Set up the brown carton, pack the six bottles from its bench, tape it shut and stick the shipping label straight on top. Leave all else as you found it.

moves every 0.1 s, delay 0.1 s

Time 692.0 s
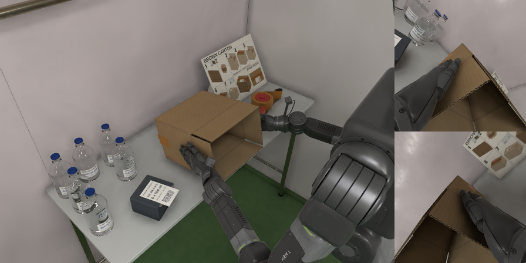C540 R538695495411507455457519588033t555604574i527646594m504657598r483647594l460623584e657685453 L508696464542507591590480460032t556396574i526354594m504344598r482354596l460377585e545690341

R492471495489494491500i502499499m501490511r500494507l500499501e507481538 L506469509491505489500i501508509m501509510r500506506e501499518
R490469495487494489500i501499499l500498502 L504468510490505487500i501508509m501510511r500506507e484496516
R486464497483495486500i501498501m501489512r500493508l500498503 L501464512488505483500i501508509e468491519
R484462498481495484500i500497503m502488513l501498503 L499462513485505480500i501508509m500510511e453484522
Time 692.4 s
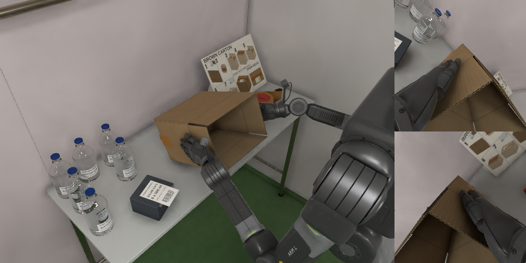C540 R537684497413515453462541583032t555604574i528645592m504657597r482648593l459623584e658680464 L507684466543515589584458466031t556396574i527356596m505345600r483355597l460377585e544690349

R483464501480495483500i500497504m502487513r501493509l501499502 L498464515484505479500i500508509e443476525
R482469503479495483500i499497504r501492509l501498503 L498470517484505479500i500508508m500510511e440469526
R481475504478496483500i499497504m502487513r501491511 L497476518484505478500e443464527
R480480504478496484500i499497504m502489512r501489511 L495481518485505477500m500510510e451461530
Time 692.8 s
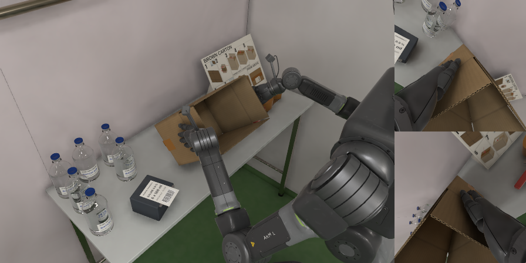C540 R533673502418525449479570568031t556604574i528644594m504656599r482647595l460623585e645671480 L502673470547526584569430483030t556396574i527356596m505345601r483355597l460377585e521678358

R480486504478495484500i499497504m501488512r501490511 L495486519485505477500i500508508e462461532
R479490504478496485500i498497505m501488513r501489511l501499501 L495491520485505477500e468459532
R478497505479496486500 L495497520486504478500m499511511e474459530
R478503504479497487500i498496505m501488513 L495503519488503479500e485465531
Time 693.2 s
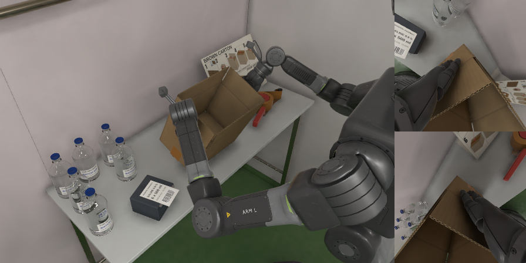C540 R527671508426532441501588547030t556604574i528644596m504655600r482646596l460622586e628661490 L496671476555533576547412504030t556396574i527356596m505345600r483355597l460377585e506661370

R479510503480497488500m502486514r501489511 L496510518489502480500m499512512e496472534
R481515502482498490500i498496505 L497515517491502481500
R485515502485498493500 L497515513494502484500
R491513503488499495500l500501499 L496513507497501487500m499512512r499506506
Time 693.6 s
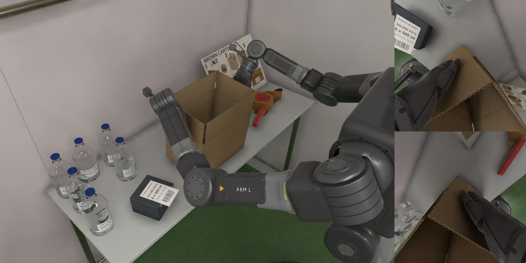C540 R523677513434534433519594529029t556604574i527643597m504654601r482644598l461622586e614653492 L491677480563535570528406521030t556396574i527357597m504346601r483355598l460377585e505650382

R500508506491500499500i498497503m502487513 L494508497500500491500i499508508m499512512
R507506508i498499502 L492506490
R510504509i500502498m501491508r500494506 L490505487i499503503m499508507r500502502
R509501508i501503497m500496503r500498501 L490502488i500498499m499504503r500496496
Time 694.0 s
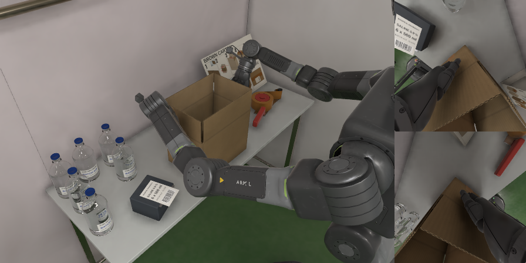C540 R525680517435531431521595522023t556604574i525642599m506643613r483635607l460623585e611650493 L488680477566531569522405523021t556396574i526364604m504356611r482361603l460377585e504648383

R506499505i501500499m499500500r499506494 L494500492i500494494m499498498r500495495
Ri501500500m499509492r499508492 Li500494494m500492493r500495495
Rm499509492r499508492 Li500496495m500491492
Ri500499500m499508492r500505495 Lm501493493
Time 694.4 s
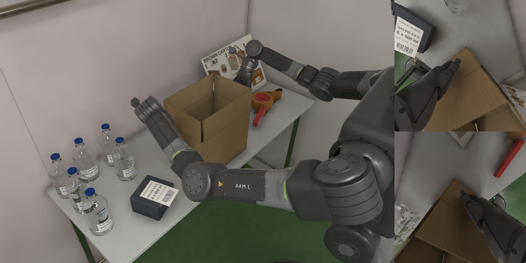C540 R526680518434529431520596521026t556604574i526640601m505649607r482642600l460623585e612650493 L486680476566530569520405522028t556396575i527357598m504350606r482355597l460377585e504649381

Ri500500499m499504495 L499498497501501501500
Ri500500499 L497496493503503504500
Ri501506493 L493494487505507509500
Rm500501499 L489491479508512516500
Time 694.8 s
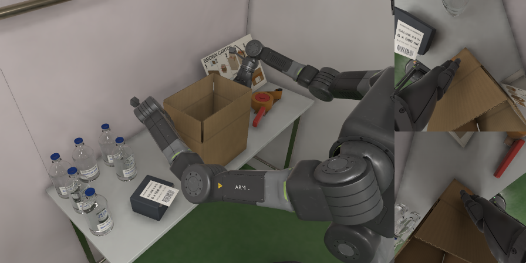C540 R526680519434529431520596521026t555604574i526638603m504653602r482645597l460623585e612650493 L485679474567531567527405517029t556396575i527357597m505347602r482355597l460377585e502650379

L485489472511517521500
L483489467512519524500
Ri500499500 L482489465512521527500
L483491465510521528500
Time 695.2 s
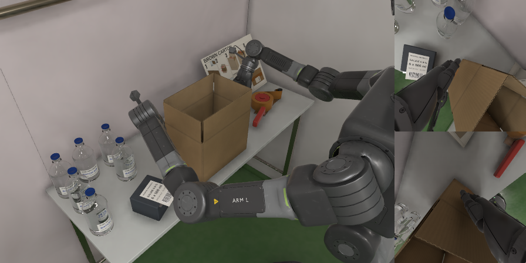C540 R526680518434529431520596521028t555604574i527641601m504654602r482645597l460623585e612650493 L478676461570545555559420491030t556396575i527357597m505347602r482355597l460377585e498653364

L484492465509521528500
Ri500505494 L484493465507521528500e491498462
L484494464505521529500e492496462
L484495464504521529500e494495462
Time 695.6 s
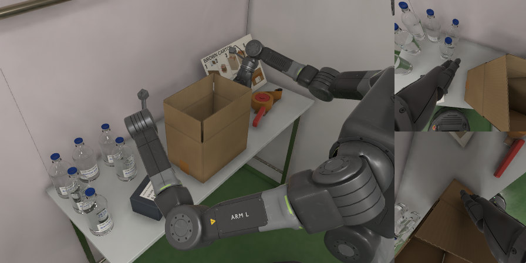C540 R526680518434529431520596521028t555604574i526640601m504654602r482645597l460623585e612650493 L470674446561568540579452462030t556396575i527357597m505347602r482355597l460377585e494653348

R501499499 L485495465502521529500
L486494465500520530500
L486494465499520530500
L486493465497520530500
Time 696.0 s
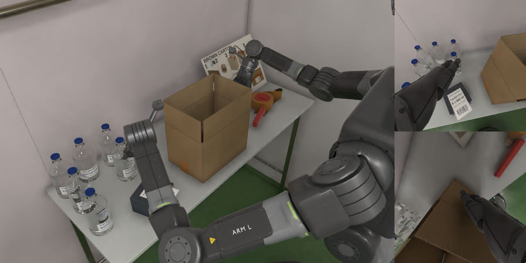C540 R526680518434529431520596521028t555604574i526641601m504654602r482645597l460623585e612650493 L463673431536589526577487438030t556396575i527357597m505347602r482355597l460377585e493650332

L486492465496519530500
L487491468495517528500
L488492471495515525500
L491493479496511519500
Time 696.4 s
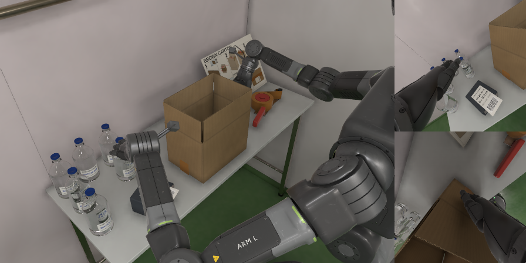C540 R526680518434529431520596521028t555604574i526641600m504654602r482645597l460623585e612650493 L455670417503599515559510420030t556396575i527357597m505347602r482355597l460377585e493645318

L495495486497506512500
L498497494498503505500
hold
L501499500500500500500
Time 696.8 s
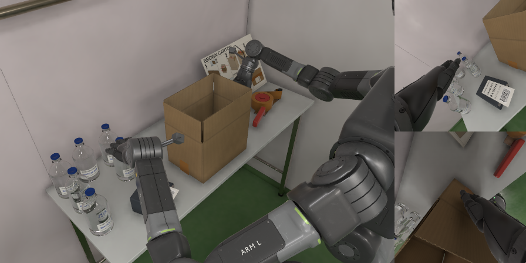C540 R526680518434529431520596521028t555604574i526641600m504654602r482645597l460623585e612650493 L453669413493599512553514416030t556396575i527357597m505347602r482355597l460377585e494643314

hold
Ri500499500
hold
Ri501503495
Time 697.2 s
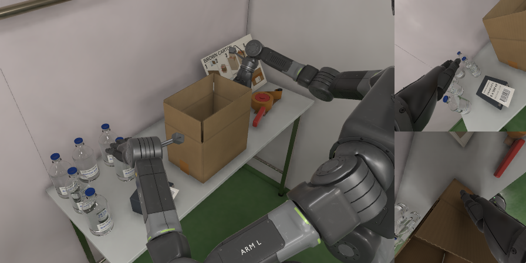C540 R526680518434529431520596521027t555604574i526638603m504654602r482645597l460623585e612650493 L453669413492599512553514416030t556396575i527357597m505347602r482355597l460377585e494643314

L501499501
hold
hold
L502498500
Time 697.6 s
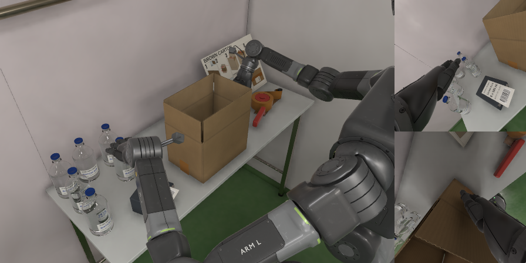C540 R526680518434529431520596521028t555604574i527641601m504654602r482645597l460623585e612650493 L453669413493599512553514416030t556396575i527357597m505347602r482355597l460377585e494643315

hold
hold
Lt506504502i500502503m500501501
Lt521524514i499508509m500509508r501514512l500503504
Lt519553533i498522520m501520516r503557523l503525516
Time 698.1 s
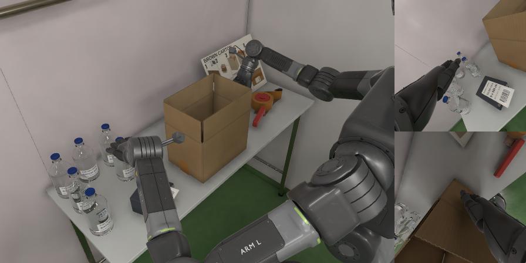C540 R526680518434529431520596521028t555604574i527641601m504654602r482645597l460623585e612650493 L453669413493599512553514416031t560399576i527358599m505348603r482355598l460377585e494643315

Lt491578544i498531522m502532518r506594497l513566511
Lt447588535i498523515m501532514r507582456l518576476
Lt447563516i499514507m501522507r507542451l511551459
Lt463531501i499507503m500513502l508515469
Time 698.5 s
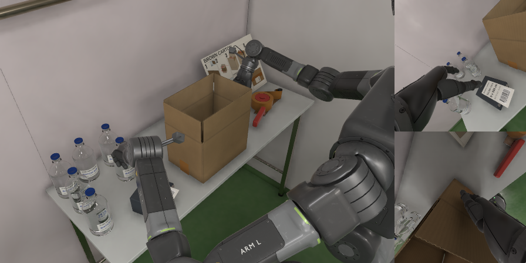C540 R526680518434529431520596521028t555604574i527641601m504654602r482645597l460623585e612650493 L453669413493599512553514416089t542490626i524388622m506385624r490458583l473457582e494643315

Lt485514497r500501493l504501490
Lt492506498m500503500r500499495l502500495
Ll501499496
Lr500500498l500500498 B503504495
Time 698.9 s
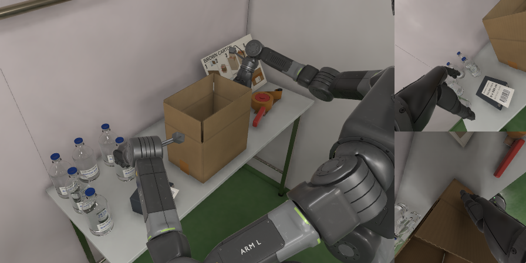C540 R526680518434529431520596521028t555604574i527641601m504654602r482645597l460623585e612650493 L453669413493599512553514416096t516512623i523394624m506393625r490460567l479461561e494643315

Ll500500499 B511512483
L499500499 B522522468
B532531454
B539538444
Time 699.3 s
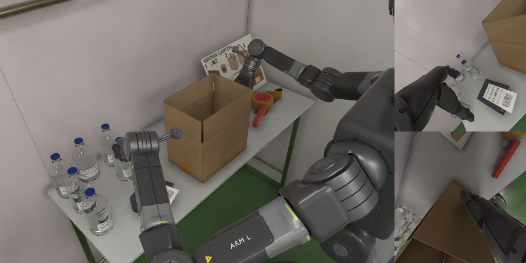C540 R528679522429529435521596520028t555604574i527641600m504654602r482645597l460623585e610650491 L449668422493599513547515413096t515512623i523394624m506394625r490460566l479461559e477643323

B543542439
Ri500499500 B545543437
B542539440
Ri500504495 B537534447
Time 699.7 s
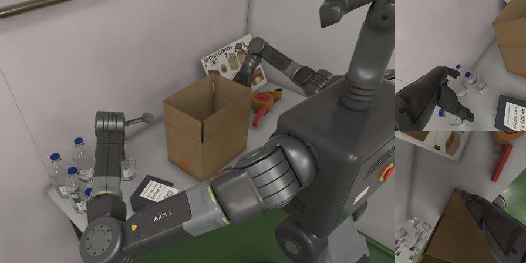C540 R527680533419530449525596516027t555604574i526639603m504654602r482645597l460623585e604650488 L431670448496599514531514406096t515512623i523394624m506394625r490460566l479461559e444643346

B528527459
B518519473
B508508488
Ri500499500
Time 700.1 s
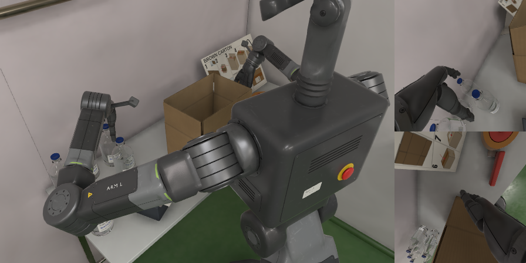C540 R529680540414529458526596513028t555604574i526641600m504654602r482645597l460623585e602650486 L424670466497599514521514403096t515512623i523394624m506394625r490460566l479461559e429643359

hold
Ri501503496
Ri501505494
hold
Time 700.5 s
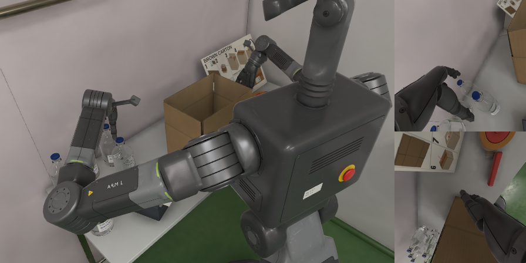C540 R530680539414529458526596513027t555604574i526639602m504654602r482645597l460623585e602650487 L426669465497599514521514403096t515512623i523394624m506394625r490460566l479461559e429643359

hold
hold
hold
Ri500503496
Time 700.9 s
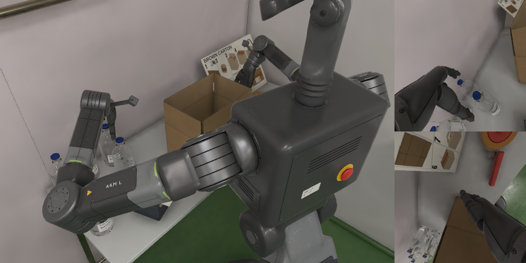C540 R529680539414529458526596513028t555604574i527640601m504654602r482645597l460623585e602650487 L425669466497599514521514403096t515512623i523394624m506394625r490460566l479461559e429643359

hold
hold
hold
hold
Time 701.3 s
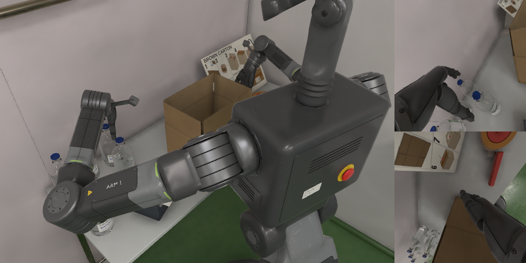C540 R529680539414529458526596513028t555604574i526640601m504654602r482645597l460623585e602650487 L425669466497599514521514403096t515512623i523394624m506394625r490460566l479461559e429643359

hold
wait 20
L502504500t500492501i500507501m500504500
L503511501t500486501i500513501m500510500
L504519503500501500500t500485501i500514501m500512500
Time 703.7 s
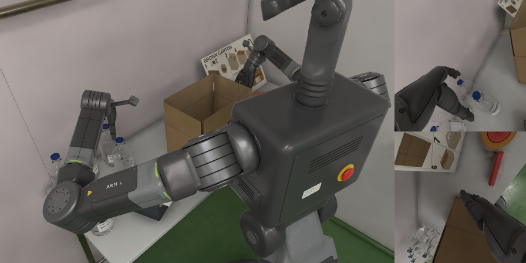C540 R529680539414529458526596513028t555604574i526641601m504654602r482645597l460623585e602650487 L425671466497599514521514403094t515507624i523399625m506396625r490460566l479461559e430644359

L505523504t500487500i500512500m500512500
L504521504t500487500i500512500m500512500
L503515503t500493500i500511500m500512500
L502507501t500494500i500505500m500512500
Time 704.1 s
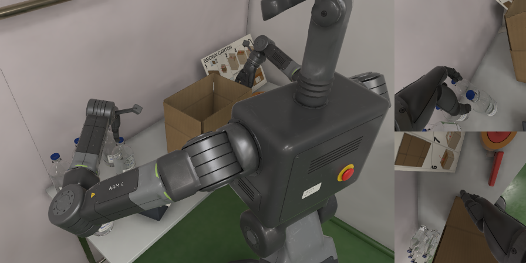C540 R529680539414529458526596513028t555604574i526641600m504654602r482645597l460623585e602650487 L427679468497599514520514403060t515489624i523416625m506413625r490460566l479461559e432648360

Ri500499500 L502502499t500496500i500504500m500505500
Ri500503496 Lt500501500i500501500m500499500
Lt500490499i500507499m500504499r500500499l500499499
L500500499t500498500i500503500m500503500r500499500l501500500
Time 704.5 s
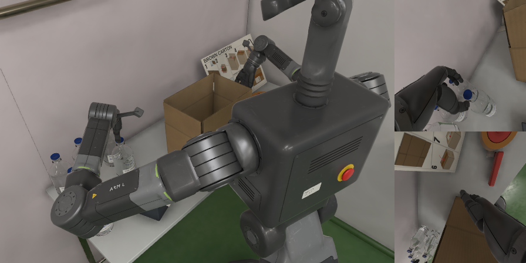C540 R529680539414529458526596513028t555604574i526640602m504654602r482645597l460623585e602650487 L427681468497599514520514403051t515486624i523421625m506419625r490460566l479461559e432648360

L501506499t500496500i500504500m500505500
L501514499t500497500i501504500m500504500r500500501l500500501
Ri500499500 L502522499m500504500
L501525499t500496500i500504500m500504500
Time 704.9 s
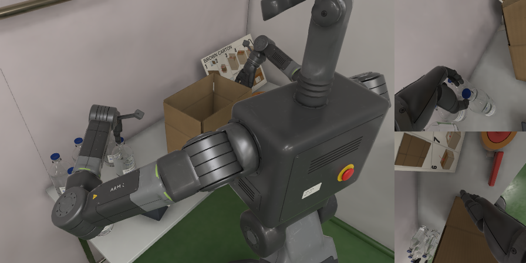C540 R530680539414529458526596513028t555604574i526641600m504654602r482645597l460623585e602650487 L427685468497599514520514403038t515480624i524428625m506425625r490460566l479461560e433650359

Ri501503496 L501520499t500497500i500504500m500504500
L501511500t500497500i500504500m500504500
L501503500t500496500i500504500m500504500
Ri500504495 L501500499i500504500m500504500
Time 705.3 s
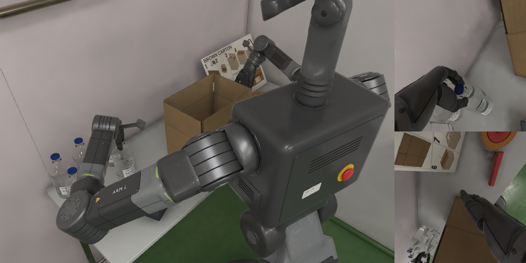C540 R529680539414529458526596513028t555604574i526640601m504654602r482645597l460623585e602650487 L427693468497599514520514403029t515476624i524432625m506431625r490460566l479461560e434653359

Lt500496500i500504500m500504500
Lt500496500i500499500m500504500
Li499502500m500501500
Lt501487496i499507498m500506497r500500498l500500498
Lt502478492i498513496m500511495r500500497l501500497
Lt502478492r500500497
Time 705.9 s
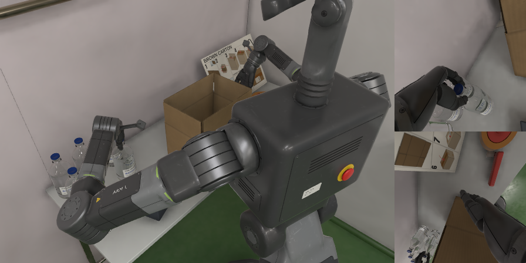C540 R530680539414529458526596513028t555604574i526641601m504654602r482645597l460623585e602650487 L427693468497599514520514403022t516471624i524435625m506434625r490460565l478461559e434652359

Lt501477492i498513496m499512495r500500497l501499497
Lm499513495r500500497
Li498514496r500500497l500500498
Lt502476491r500500497l500500498
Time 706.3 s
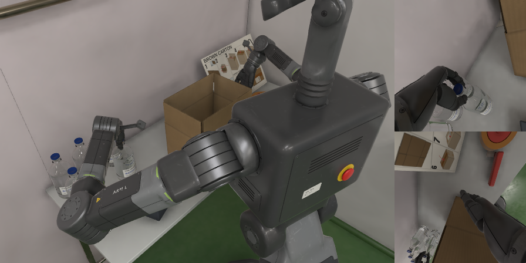C540 R530680539414529458526596513028t555604574i526641601m504654602r482645597l460623585e602650487 L427693468497599514520514403021t516471624i524436625m506434625r490460560l479460554e434653359

Lt502475491l500500498
Lm500513495r500499497l500499498
L500498499t502474491l500499498
hold
Lt502474490r499499499l500499499
hold
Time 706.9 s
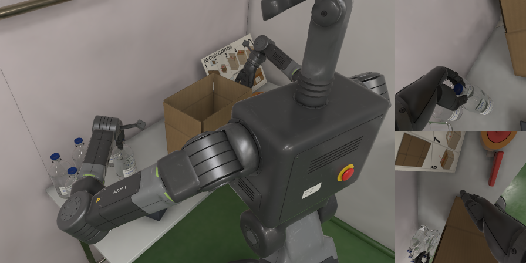C540 R530680539414529458526596513028t555604574i526641601m504654602r482645597l460623585e602650487 L427693468497599514520514403021t516471624i524436625m506434625r490458557l478458551e434652359

hold
L500493499r500499499
L500485499
L500468500
L502451500
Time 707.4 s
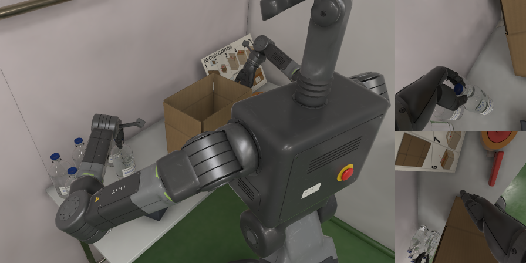C540 R529680539414529458526596513028t555604574i526641600m504654602r482645597l460623585e602650487 L427688467497599513520514403021t516471624i524436625m506434625r490458556l478458551e433651359

Ri500499500 L505435501
Ri501503496 L509428503
L512425506
L516426508
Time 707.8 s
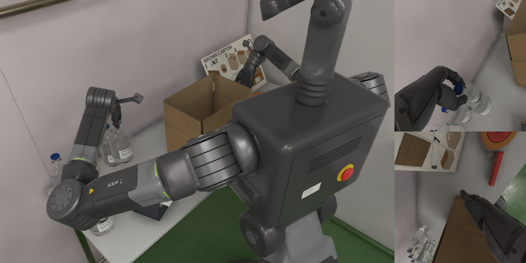C540 R529680539414529458526596513028t555604574i527640601m504654602r482645597l460623585e602650487 L429661469497599514520514403021t516471624i524436625m506434625r490458556l478458551e429643365

Ri500503496 L519427509
L520429509
Ri500499500 L523431510e499470540
Ri500503496 L527434513e502467542
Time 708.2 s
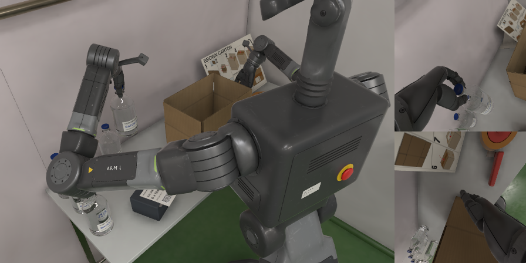C540 R529680539414529458526596513028t555604574i526640602m504654602r482645597l460623585e602650487 L437633473497599514520514403021t516471624i524436625m506434625r490458556l478458551e428632380

L536442517
L544451522
L553466526
L558479529
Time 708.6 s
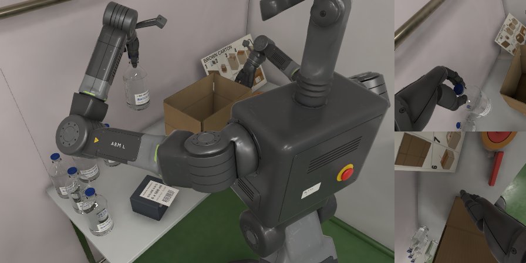C540 R529680539414529458526596513028t555604574i526641601m504654602r482645597l460623585e602650487 L454614482497599514520514403021t516471624i524436625m506434625r490458556l478458551e433620399

L562489531
Ri500499500 L563494531
Ri501503496 L564497531
L564497531e537484538
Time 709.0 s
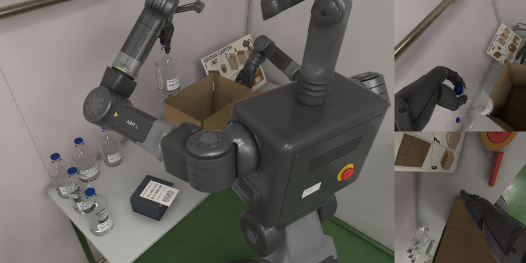C540 R530680540414529458526596513027t555604574i526639602m504654602r482645597l460623585e602650487 L480612496497599513520514403021t515471624i524436625m506434625r490458556l478458551e447616418

L563497531500501500500e535473531
Re498498501 L561498530e534469526
L553504526e532480521
Ri500499500 L543516521e531499519
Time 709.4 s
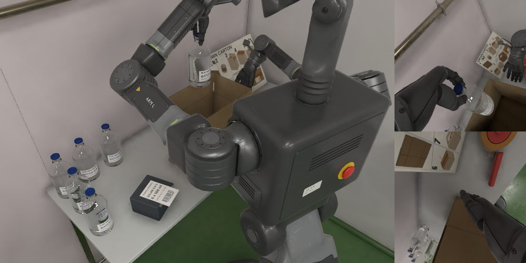C540 R530681540414529457526596513028t555604574i527641600m504654602r482645597l460623585e602650486 L506614509497599512519513403021t516471624i524436625m506434625r490458556l478458551e461606430

L529524515e522510513
Ri500503495 L517536510e511521506
L507543507e503527501
L503546506e501527499
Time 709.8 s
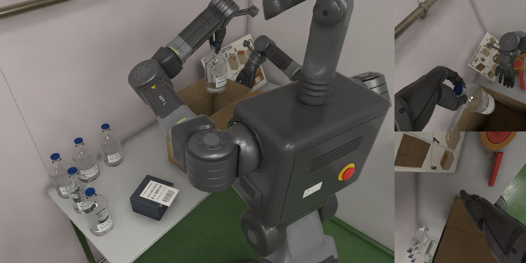C540 R530680540414529458526596513028t555604574i526640601m504654602r482645597l460623585e602650487 L515628515497599513519513403021t516471624i524436625m506434625r490458556l478458551e468613433

L501547506e501527498
L501547506e501526497
L500547504e501527496
L499546502e501526495
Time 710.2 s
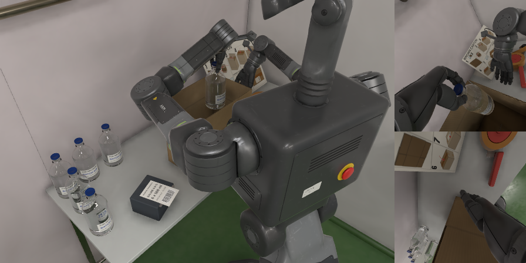C540 R530680540414529458526596513028t555604574i526641601m504654602r482645597l460623585e602650486 L516649518497599513519513403021t516471624i524436625m506434625r490458556l478458551e468624432

L499545500e501525494
L499544499e501523494
L500543498e502523494
L500542498e504522494
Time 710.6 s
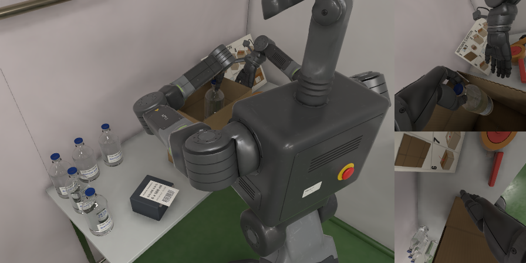C540 R530680540414529458526596513028t555604574i526641601m504654602r482645597l460623585e602650486 L515667519497599513520513403021t516471624i524436625m506434625r490458556l478458551e468632430

L500538498e505520494
L500533498e505516495
Ri500499500 L500527498e504513496
Ri500503496 L500519498e504509498
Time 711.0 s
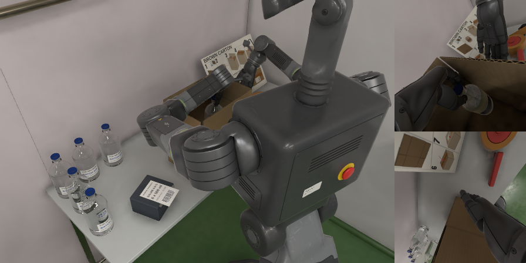C540 R530680540414529458526596513028t555604574i526640601m504654602r482645597l460623585e602650486 L515686519497599513520513403021t515471624i524436625m506434625r490458556l478458551e470643427

L500511498e503506499
L500506498e503504500
Le502501501
hold
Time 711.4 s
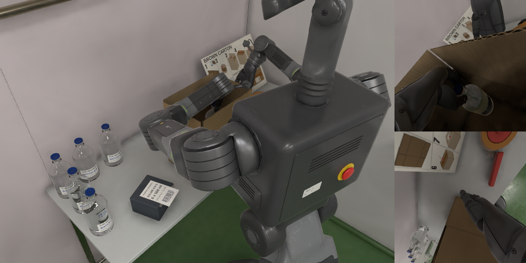C540 R530680540414529458526596513028t555604574i526641600m504654602r482645597l460623585e602650486 L515691519497599513520513403021t515471624i524436625m506434625r490458556l478458551e471645426

hold
Ri500499500
Ri501503496
L499496498
